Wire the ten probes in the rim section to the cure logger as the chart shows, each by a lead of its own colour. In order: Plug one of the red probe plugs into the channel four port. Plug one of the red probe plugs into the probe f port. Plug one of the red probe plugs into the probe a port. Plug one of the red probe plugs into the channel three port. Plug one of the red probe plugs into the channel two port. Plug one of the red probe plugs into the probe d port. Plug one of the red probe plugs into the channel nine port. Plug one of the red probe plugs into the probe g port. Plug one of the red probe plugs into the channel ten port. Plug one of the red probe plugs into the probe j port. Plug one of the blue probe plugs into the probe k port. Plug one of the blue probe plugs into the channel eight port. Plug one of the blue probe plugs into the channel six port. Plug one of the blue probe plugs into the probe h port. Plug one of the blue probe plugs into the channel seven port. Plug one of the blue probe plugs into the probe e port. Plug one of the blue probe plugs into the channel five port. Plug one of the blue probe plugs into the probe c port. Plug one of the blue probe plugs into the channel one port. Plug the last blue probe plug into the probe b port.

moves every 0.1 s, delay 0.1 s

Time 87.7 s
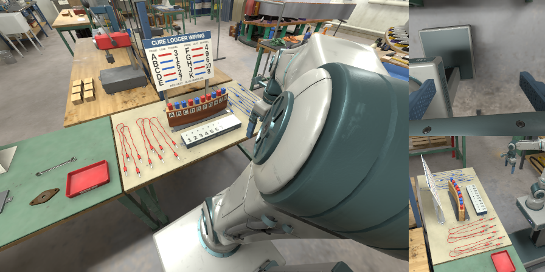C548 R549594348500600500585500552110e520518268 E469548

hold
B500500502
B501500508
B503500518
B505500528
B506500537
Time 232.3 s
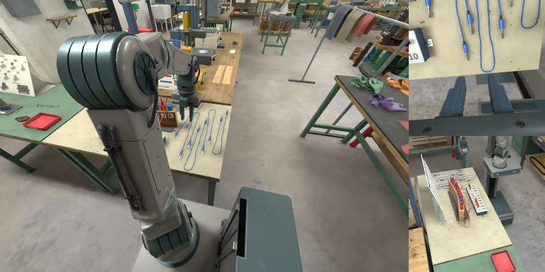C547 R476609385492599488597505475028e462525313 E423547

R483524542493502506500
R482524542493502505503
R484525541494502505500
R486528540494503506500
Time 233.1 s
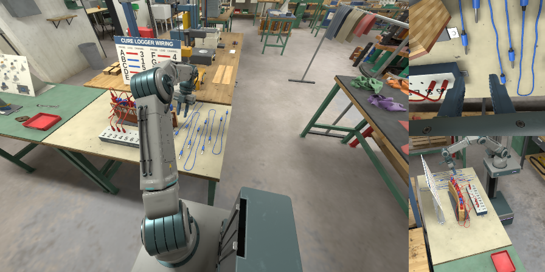C547 R465633418475591468593514467031e463560356 E423547

R508540523494503505500
R509537519495502505500
R508529514496501504500
R506522510498501502500
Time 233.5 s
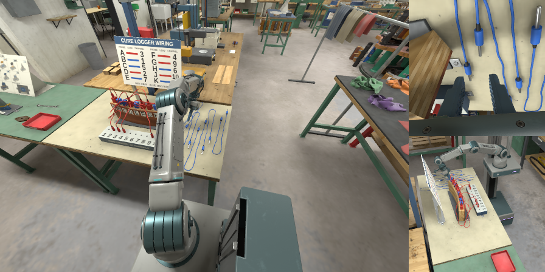C547 R468650427468586461591517463031e471582367 E423547

R502511505
hold
R500499500500500500500
R500500500
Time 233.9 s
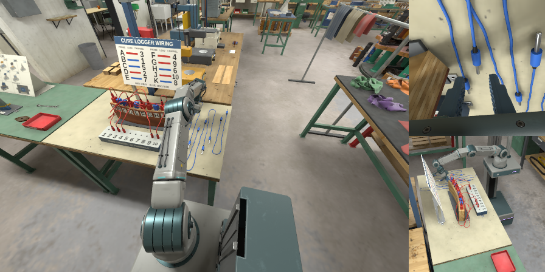C547 R469654429467585460591517462031e472586368 E423547

hold
R500501500500500500488
R498507501
R497514503
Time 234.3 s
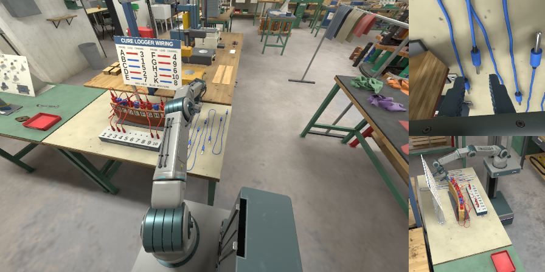C547 R469654430467585460591517462019e473587369 E423547

R497518503500499500500
R499518502
R500515500
R500511500
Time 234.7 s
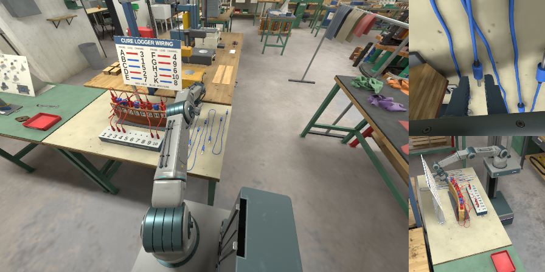C547 R468661430467585459591517463019e473592370 E423547

hold
R500502500
R500501500500500500481
hold
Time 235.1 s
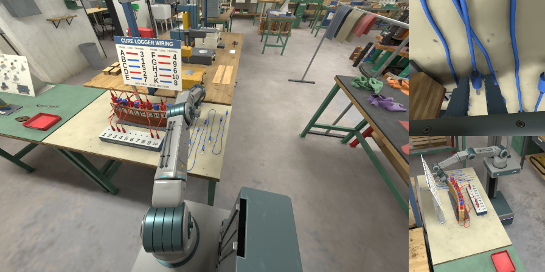C547 R468663430467585459591517463016e473593370 E423547

hold
hold
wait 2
R499490498501500500500
R499478496503500499500
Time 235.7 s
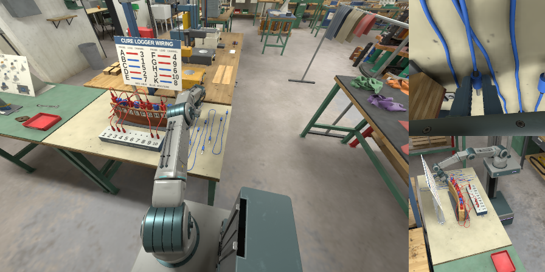C547 R468662430467585460591518463013e472592369 E423547

R498468495509499497500
R497464494514498496500
R497461493516498495500
R498460493517498494500
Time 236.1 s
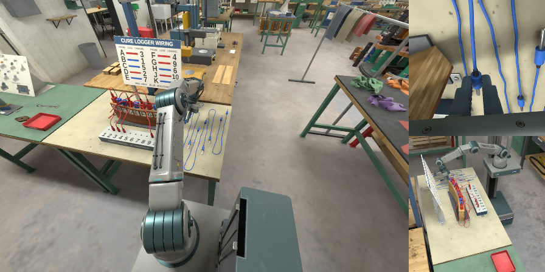C547 R467648428472593475593519468013e466568361 E423547

R499461494518497494500
R500461494518497494500
R501461494517498494500
R502460495517498495500
